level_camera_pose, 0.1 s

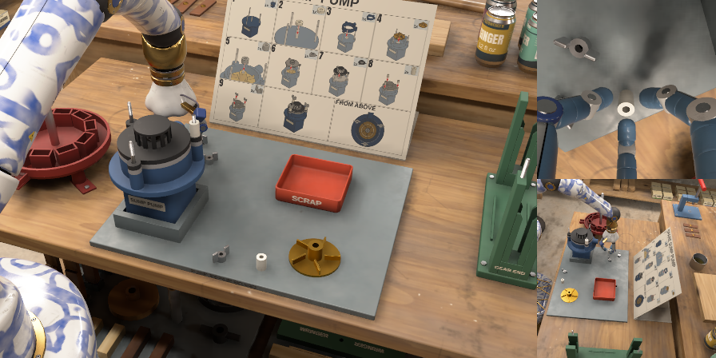R -174 690 975, 0 100 1, -98 1 -20, 29, tips 0 -23 146, 19 11 145, -19 11 146. Base. Camera 1530, 0 62 79, 100 -1 0
R457673494500600501402501480029t500500500i500500500m500500500 B500500500

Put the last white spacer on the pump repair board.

R456664494500600501402501481033t500498501i502501501m498501501
